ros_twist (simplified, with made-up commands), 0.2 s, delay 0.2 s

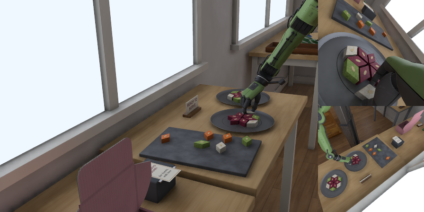R 72 -606 25, 7 -12 -99, 97 23 4, 19, tips 15 23 125, 15 69 126, 7 44 67, -10 42 59. Base. Camera 880 728 622, -25 -90 -34, -96 29 -5

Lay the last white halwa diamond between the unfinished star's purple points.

twist: {linear: {x: 0.026, y: 0.012, z: 0.017}, angular: {x: 0.06, y: -0.33, z: -0.04}}
gripper: {position: 0.022}
thumb: {thumb_x: 0.000, thumb_y: 0.000, thumb_z: 0.000}
index: {index_x: 0.000, index_y: 0.000, index_z: 0.000}
middle: {middle_x: 0.000, middle_y: -0.005, middle_z: 0.020}
ring: {ring_x: 0.000, ring_y: -0.005, ring_z: 0.020}
cmd_vel: {linear: {x: 0.000, y: 0.000}, angular: {z: 0.00}}
